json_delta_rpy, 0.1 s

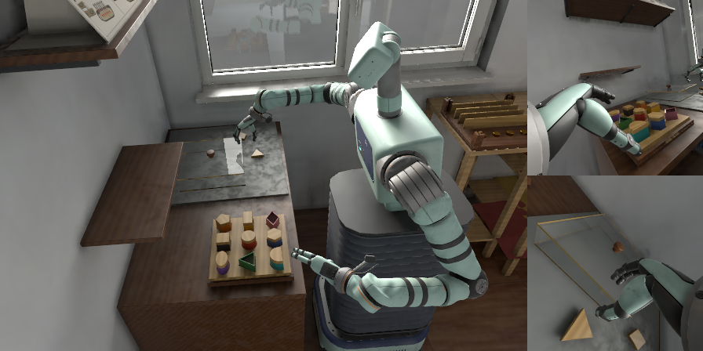R 483 -443 119, 0 1 -100, 100 7 0, 53, tips 13 6 105, 20 73 106, 5 72 105. L 309 248 163, 27 -74 -62, -84 14 -53, 81, tips 13 10 103, 18 -89 104, 3 -90 105. Base. Camera 424 899 1005, 0 -78 -63, -100 5 -6

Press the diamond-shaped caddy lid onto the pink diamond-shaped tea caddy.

{"right": {"position": {"x": 4.0, "y": -28.1, "z": -1.6}, "rotation": {"roll": 0.1, "pitch": 0.0, "yaw": -3.0}, "grip": 0.67}}
